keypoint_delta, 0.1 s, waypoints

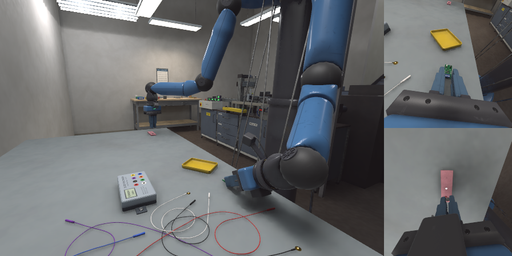R -238 214 1095, -1 100 1, 79 0 62, 9. L 119 252 481, -37 52 77, 90 0 44, 19. Base. Camera 271, 0 20 98, 100 -1 0

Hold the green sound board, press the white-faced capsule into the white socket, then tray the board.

R525494457510501501490501497 L500500501484502491518502507 B500499500
